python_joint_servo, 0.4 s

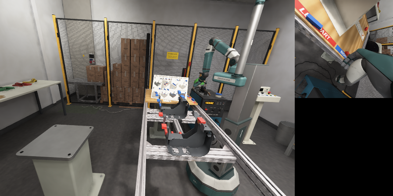R joints 6 51 132 -32 -59, 457 -59 108, 8 -52 -85, 72 61 -31, 35, tips 15 22 125, 21 71 125, 4 72 125. Torso joints 937. Base. Camera -551 1301 517, 81 -48 -34, -50 -87 5
arm.servo_j([0.098, 0.882, 2.297, -0.561, -1.025])
arm.gripper.move(0.035)
arm.move_thumb(0.015, 0.022, 0.125)
arm.move_index(0.021, 0.071, 0.125)
arm.move_middle(0.004, 0.072, 0.125)
torso.move(0.937)
base.move(0.000, 0.000, 0.000)

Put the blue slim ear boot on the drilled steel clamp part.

arm.servo_j([0.098, 0.884, 2.295, -0.560, -1.024])
arm.move_thumb(0.015, 0.021, 0.125)
arm.move_index(0.021, 0.072, 0.126)
arm.move_middle(0.004, 0.072, 0.126)
base.move(-0.077, -0.008, 0.212)
